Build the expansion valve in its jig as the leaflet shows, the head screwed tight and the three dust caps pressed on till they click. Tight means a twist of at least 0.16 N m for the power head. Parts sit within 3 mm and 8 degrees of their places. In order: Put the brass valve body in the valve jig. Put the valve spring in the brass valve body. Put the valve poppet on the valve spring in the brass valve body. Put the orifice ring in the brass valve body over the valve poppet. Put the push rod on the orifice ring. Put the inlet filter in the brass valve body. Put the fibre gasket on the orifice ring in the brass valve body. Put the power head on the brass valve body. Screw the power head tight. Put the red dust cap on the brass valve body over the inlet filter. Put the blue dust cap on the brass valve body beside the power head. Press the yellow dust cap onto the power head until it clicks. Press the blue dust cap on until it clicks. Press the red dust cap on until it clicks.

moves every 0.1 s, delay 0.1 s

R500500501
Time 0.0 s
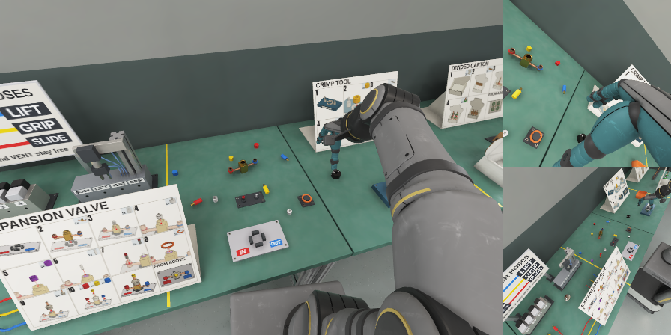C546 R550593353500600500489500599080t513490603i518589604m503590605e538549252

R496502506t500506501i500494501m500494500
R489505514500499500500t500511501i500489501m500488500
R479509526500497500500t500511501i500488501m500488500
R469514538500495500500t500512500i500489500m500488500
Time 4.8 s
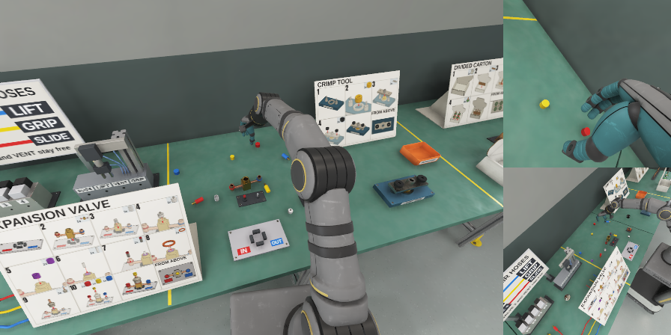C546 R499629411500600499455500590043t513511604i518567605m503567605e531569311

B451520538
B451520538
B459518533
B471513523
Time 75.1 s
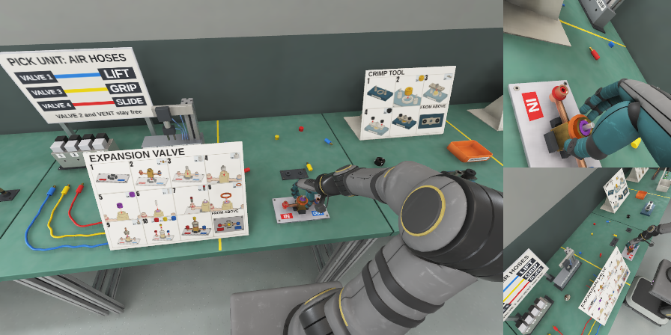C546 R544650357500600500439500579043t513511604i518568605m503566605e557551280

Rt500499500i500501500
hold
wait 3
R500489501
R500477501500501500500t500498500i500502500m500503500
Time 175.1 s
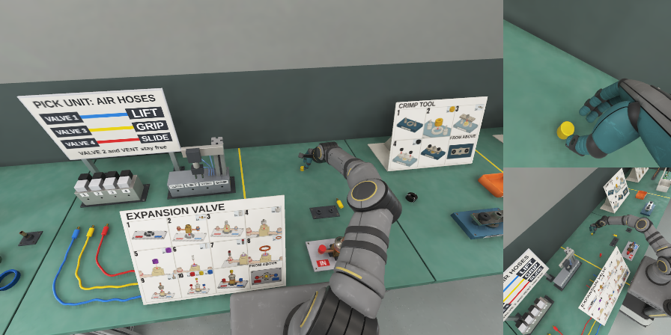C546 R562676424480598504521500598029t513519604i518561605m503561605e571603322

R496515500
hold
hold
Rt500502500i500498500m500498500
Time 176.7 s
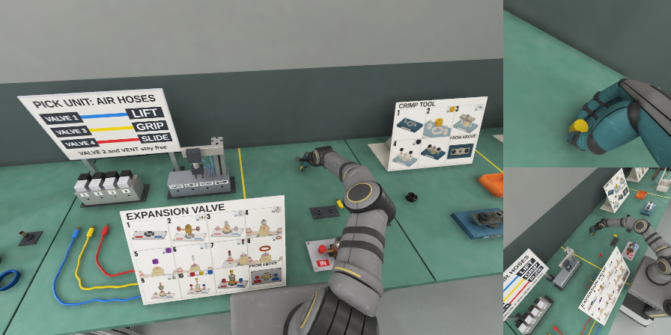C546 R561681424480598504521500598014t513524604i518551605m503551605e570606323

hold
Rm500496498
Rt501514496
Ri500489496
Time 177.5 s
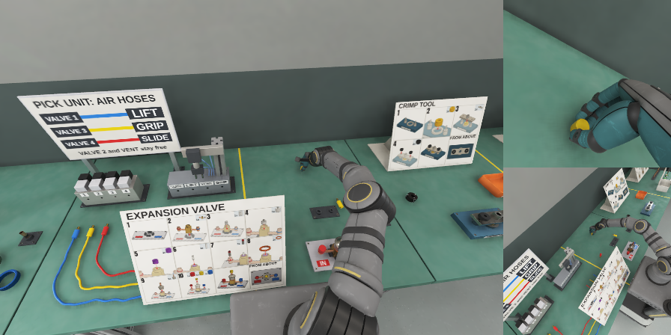C546 R561680424480598504521500598011t513526604i518550605m503550604e570606323

R500478499500503500500
R501470498500507500500
R503460493500513500500
R505451487500518500500
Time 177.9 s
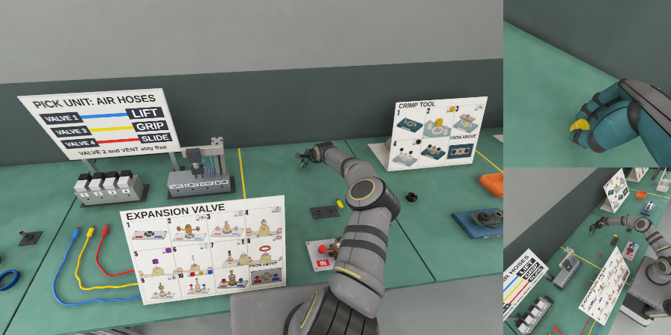C546 R561673423480598506527500596011t513526604i518550605m503550604e570598322

R509447478500522500500
R513447469500524500500t502515495i499489496e485436475
R517453460500526500500t502517494i499487495m501495498e484438469
R520459454499526500500t503519493i499486494m501494498e482442465
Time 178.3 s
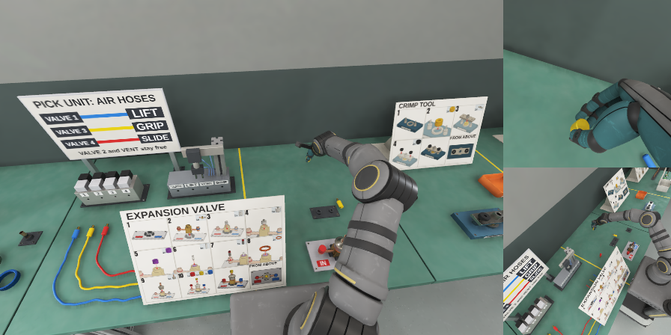C546 R564657416482598511548500588011t513527604i518550605m503551604e565579315

R522466448499526500500t503520492i498485494e480448464
R523472445499526500500e479454463
R524479442499526500500
R524485441499526500500
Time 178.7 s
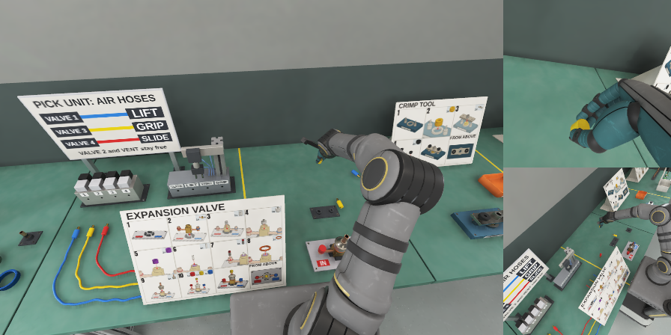C546 R571647400485598515570500571011t513527604i516550605m503550605e559563304

R524491441499525500500
R523497443499524500500
R520502452499518500500
R515506463499512500500
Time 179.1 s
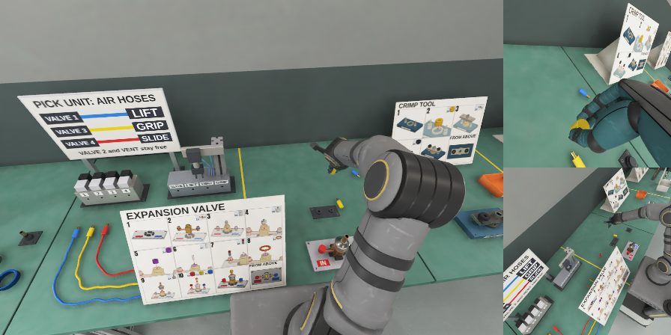C546 R577645385488598518585500553010t514527604i516550605m503550605e554557296

R510507477t501519493
hold
hold
hold
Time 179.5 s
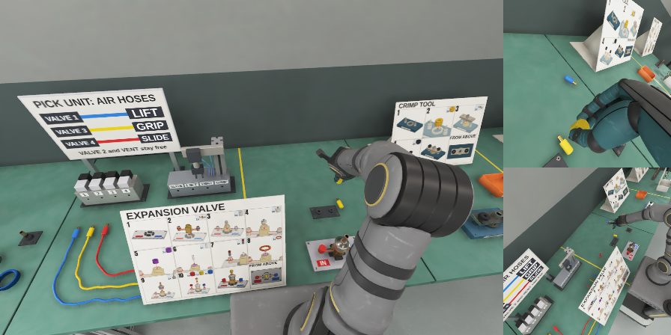C546 R580647377490598519588500547011t514527604i516550605m503550605e552554292

R500500500
hold
B499500500
Rt500519493i501484493 B493502500
B480505500
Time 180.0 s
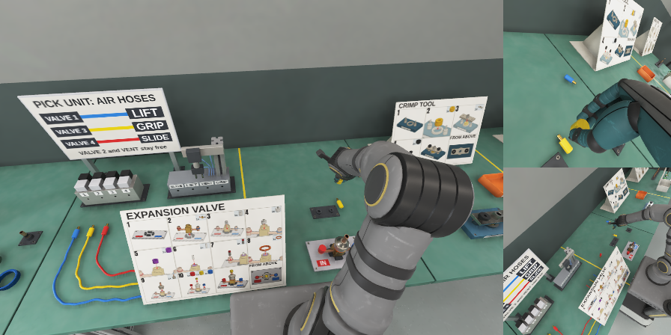C546 R580647377490598518588500547010t514527604i517550605m503550605e552554291

B466509500
B453512500
B445514500
B440515500
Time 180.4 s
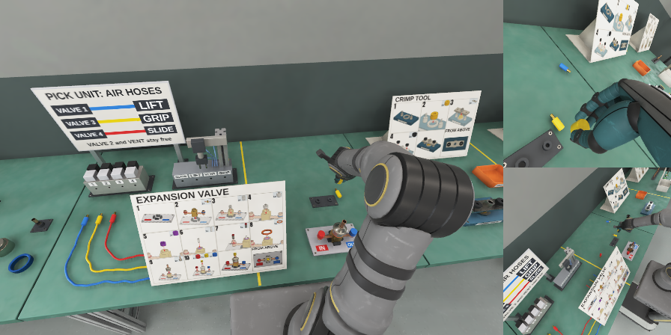C546 R580647377490598518588500547010t511527604i519549605m504551605e552554292

B440515500
B443514500
B450513500
Rt504519493i498486494 B460510500
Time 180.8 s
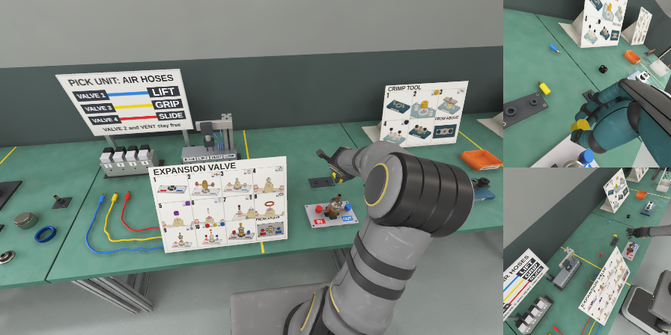C546 R580646377490598519588500547010t511527604i519549605m504551605e552554293

B474507500
B488503500
hold
Rt503516494i499488495
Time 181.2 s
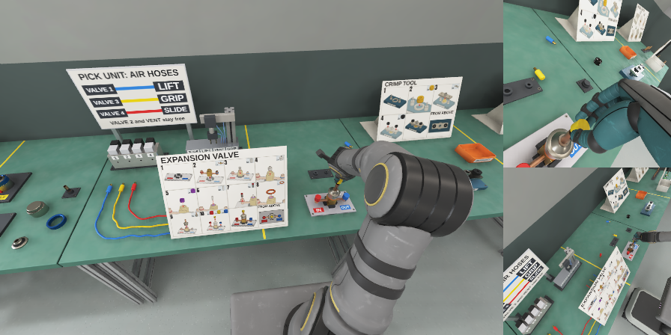C546 R580647377490598518588500547010t512527604i518549605m504551605e552554293

Rt503513496i499490496m500496498
hold
Rt503514496
hold
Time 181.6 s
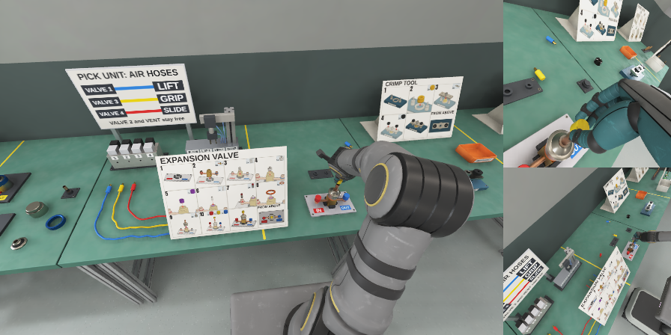C546 R580647377490598518588500547011t513526604i518549605m503550605e552554292

hold
R501503500
R501506499
R501509499
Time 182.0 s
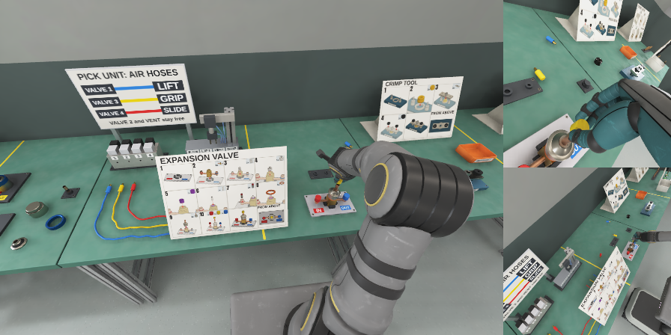C546 R580647377490598518588500547011t513526604i518549605m503550604e552554292

R500509500
R500510500
R500511500
R500510500
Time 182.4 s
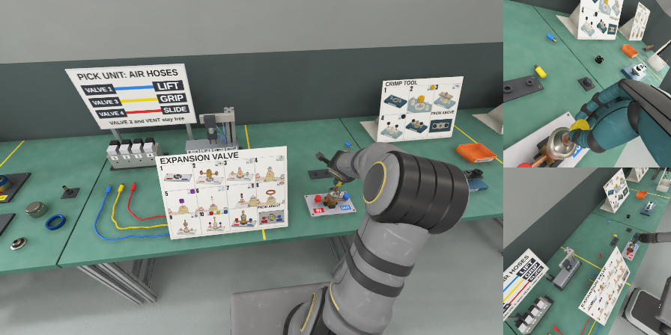C546 R580650377490598518588500547011t513526604i518549605m503550604e552555294

R500509500
R500507501
R500506501
R500506501t502516495i499489496
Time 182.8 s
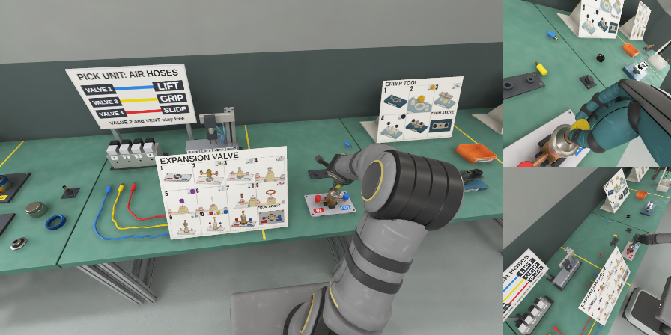C546 R580652377490598519588500547011t514526604i518549605m503550604e553556295

R500507501t502518494i499488495
R500507501t502520493i498486494m500496499
Rt502521492
hold
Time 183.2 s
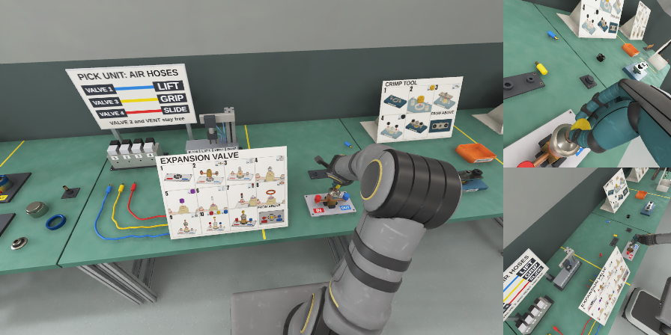C546 R581653377490598519588500547011t514526604i517549605m503550604e553556296

hold
hold
Rt499519493
hold
hold
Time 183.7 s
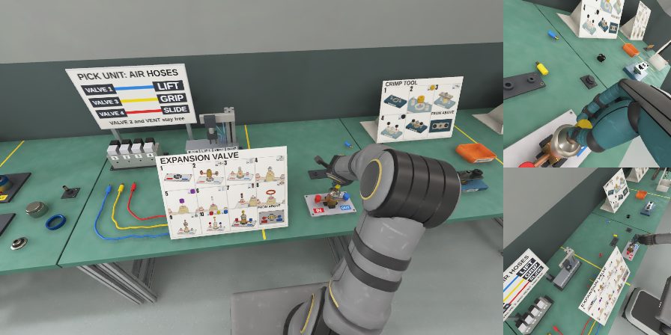C546 R581653377490598519588500547009t516527604i516548604m503549604e553556296

Rt498516495i500491496
Rt498501501i501510501m500506501
Rt496475502i502538499m500529501
Rt497452492i502556489m499546495
Rt497451487i501549484m501549488
Rt499466485
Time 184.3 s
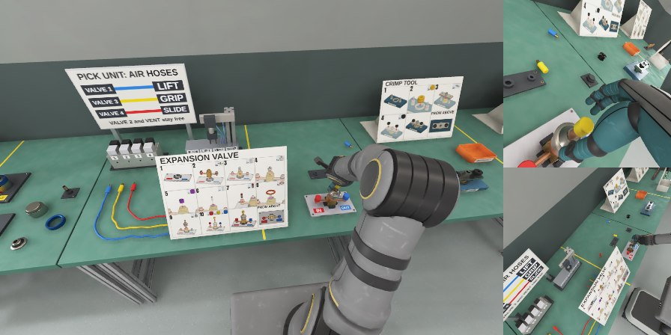C546 R580654377490598518588500547080t513487601i518599597m502593601e553556296

Rt500482488
Rm500508494
hold
R500499500501501500500t500506505i500494505m500493506
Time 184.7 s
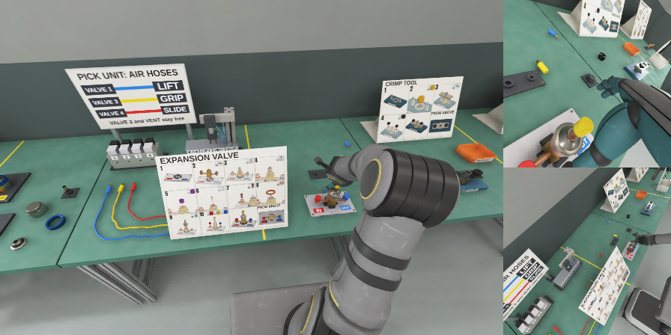C546 R580654377490598518588500547080t513469590i518610590m503610591e553556296

R500497500504504501500t500511509i500489509m500488509
R500498499508508502500t500511508i500488509m500487509
R500503499512513503500t500508505i500488508m500493504
R499510499515516503500i500493504m500495503
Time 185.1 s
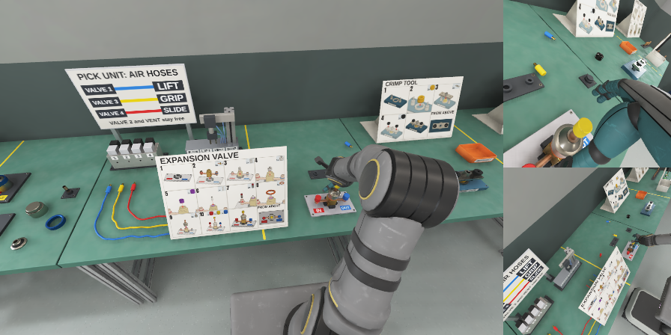C546 R580654377490597524590499543080t513479598i518599599m503598601e552556296

R499514499517517503500t500504502i500495503m500496503
R499518497516516502500t500504502e512508510
R499516498514514502500t500501500i500496502m500498501e538513503
R498516498512512501500t500504501i500493502m500495501e566523497
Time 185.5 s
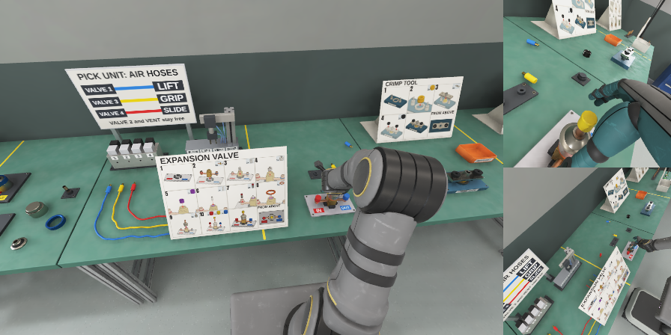C546 R580658377493591540596496526080t513485601i518593603m503594604e551557298

R499511501511510501500t500499500i500500499m500499500e577532492
R501513503509507501500t500499500i500503499e568536495
R502516504t500500501e552535498
R501518503e535530502
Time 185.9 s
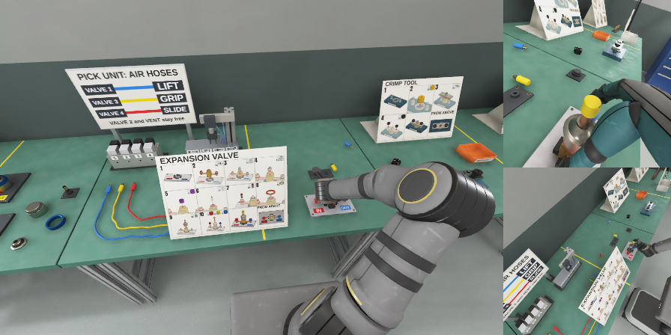C546 R580664377497587550599495515080t513485601i518593603m503592604e574568298

R500517501e522522503
R500511500t500501500e513514502
R500507500
R500504501
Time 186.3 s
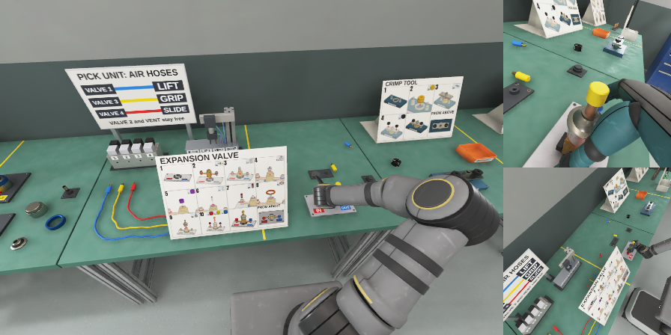C546 R580668377497586551599495515080t513487602i518593603m504592604e580573299

R500504501
R500504501m499500500
R500505501
R500505501
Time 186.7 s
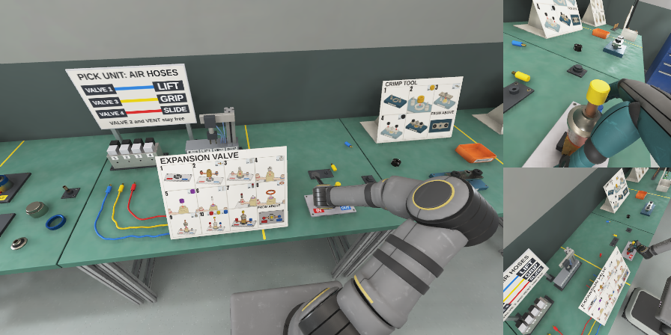C546 R581668378497586551599494515080t513486602i518593603m505593603e580574299

R500506501
R500506502t499501500
R500507502t499502500m497500501
Rm497499501
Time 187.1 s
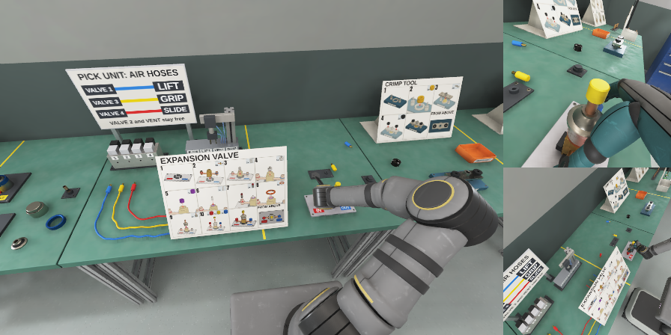C546 R581668378497586552599494515080t514485601i518593603m505593603e581574300

R500508502
R500509503t498503501e505508503
Rm496498501e506509503
R500510503t497503501
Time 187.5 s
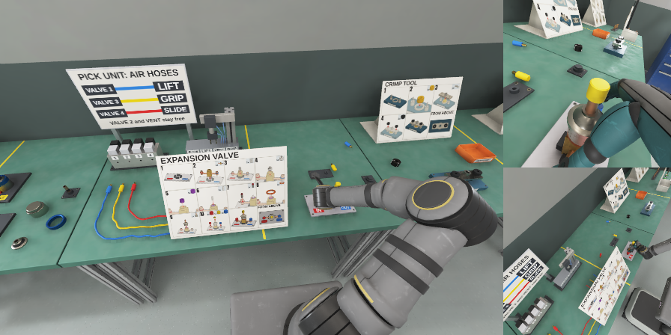C546 R581668378497586552599494515080t514485601i518593603m505594603e581575300

R500511503m496498502
Rt497504501m496498502
hold
Rm495498502
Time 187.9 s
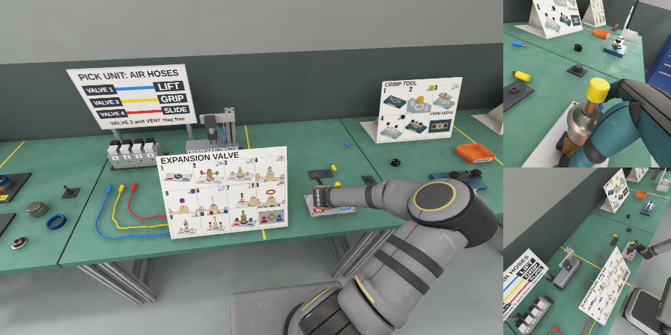C546 R581668378497586552599494515080t514486601i518593603m504594603e582576300

hold
Rt496504501m495497502
hold
R500507503
R500498501e506502494
R502489497500498501500m495497501e510498483
R506484487500494502500t497504501e515493468
